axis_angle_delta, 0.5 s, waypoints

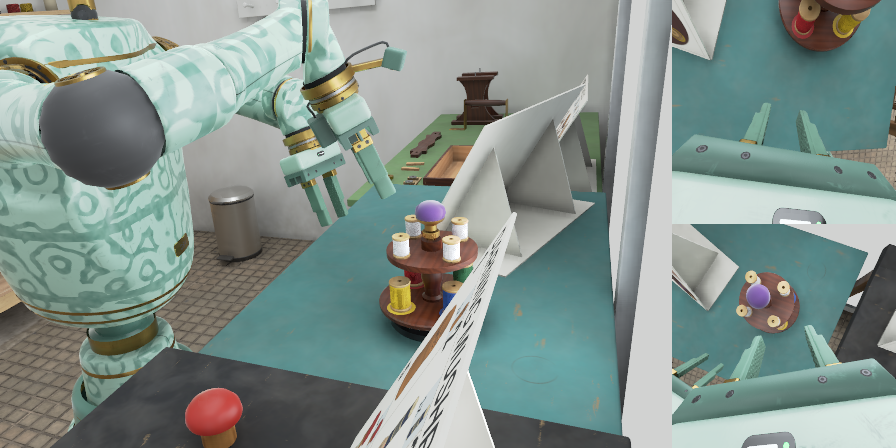R 516 -158 252, 36 11 -93, 27 -96 -1, 57. L 423 38 132, 29 -17 -94, -50 -86 0, 37. Base. Camera 555 -850 472, -13 92 -37, 99 11 -9

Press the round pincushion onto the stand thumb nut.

done
